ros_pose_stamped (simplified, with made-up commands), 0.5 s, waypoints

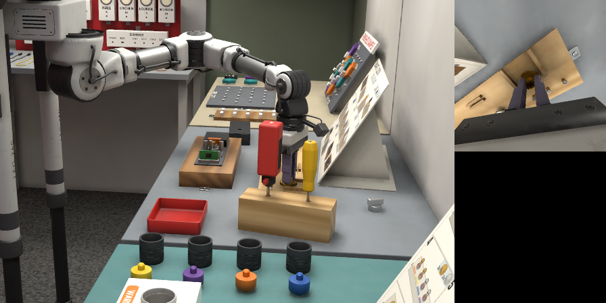R 746 12 900, 1 1 -100, -38 -92 -1, 16. Base. Camera 719 -1506 1405, -8 96 -28, 100 9 2
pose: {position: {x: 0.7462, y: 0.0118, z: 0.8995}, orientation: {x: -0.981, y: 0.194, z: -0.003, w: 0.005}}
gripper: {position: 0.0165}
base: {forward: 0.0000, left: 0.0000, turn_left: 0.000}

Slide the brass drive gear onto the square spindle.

pose: {position: {x: 0.7040, y: 0.0339, z: 0.9433}, orientation: {x: -0.975, y: 0.220, z: -0.003, w: 0.005}}
gripper: {position: 0.0000}
base: {forward: -0.0001, left: 0.0000, turn_left: 0.000}
